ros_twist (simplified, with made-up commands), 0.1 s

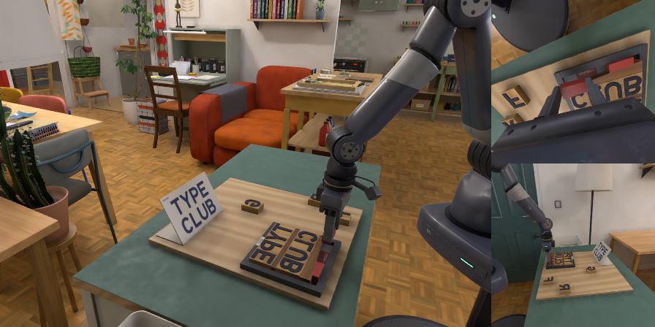R 425 -68 81, 0 0 -100, 65 76 0, 49. Base. Camera 781 550 540, -20 -90 -39, -98 21 2

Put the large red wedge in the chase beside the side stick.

twist: {linear: {x: 0.000, y: 0.012, z: -0.018}, angular: {x: -0.03, y: 0.00, z: 0.08}}
gripper: {position: 0.039}
cmd_vel: {linear: {x: 0.000, y: 0.000}, angular: {z: 0.00}}
